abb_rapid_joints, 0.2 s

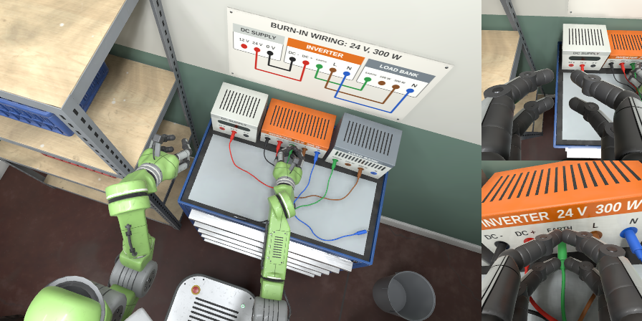R joints -10 -14 52 66 4 -48 119, 695 -117 55, 90 5 -43, 0 -99 -12, 0, tips 18 -5 147, 18 6 148, -18 10 146, -18 -9 146. L joints -2 -29 93 94 51 -138 144, 502 188 316, 77 0 -64, 0 -100 0, 18, tips 18 17 146, 18 -17 146, -18 -17 146, -18 17 146. Torso joints 766. Base. Camera 210 -77 1141, 34 10 -93, 31 -95 1
T_ROB_R: MoveAbsJ [-9.8,-13.7,52.5,66.0,3.5,-47.7,119.5], vmax, fine, tool0;
T_ROB_R: g_MoveTo 0.0;
T_ROB_R: Set_thumb [18.4,-5.0,147.0];
T_ROB_R: Set_index [18.4,6.3,147.6];
T_ROB_R: Set_middle [-18.4,9.7,146.0];
T_ROB_R: Set_ring [-18.4,-8.6,146.1];
T_ROB_L: MoveAbsJ [-2.2,-28.8,93.4,93.9,51.0,-138.4,143.6], vmax, fine, tool0;
T_ROB_L: g_MoveTo 17.8;
T_ROB_L: Set_thumb [18.4,17.0,146.2];
T_ROB_L: Set_index [18.4,-16.8,146.4];
T_ROB_L: Set_middle [-18.4,-17.1,146.4];
T_ROB_L: Set_ring [-18.4,17.0,146.1];
Set_torso [765.5];
Set_base [0.0,0.0,0.0];

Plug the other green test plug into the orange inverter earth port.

T_ROB_R: MoveAbsJ [-11.0,-11.5,51.3,64.6,-1.5,-47.0,119.5], vmax, fine, tool0;
T_ROB_R: Set_thumb [18.4,1.9,143.7];
T_ROB_R: Set_index [18.4,-5.1,142.4];
T_ROB_R: Set_middle [-18.4,0.1,143.0];
T_ROB_R: Set_ring [-18.4,0.6,143.2];
T_ROB_L: MoveAbsJ [-2.2,-28.3,93.1,93.4,50.8,-138.1,143.4], vmax, fine, tool0;
T_ROB_L: g_MoveTo 17.7;
T_ROB_L: Set_thumb [18.4,17.1,146.2];
T_ROB_L: Set_index [18.4,-17.4,146.4];
T_ROB_L: Set_middle [-18.4,-17.4,146.5];
T_ROB_L: Set_ring [-18.4,17.3,146.2];
Set_base [0.3,0.0,0.0];
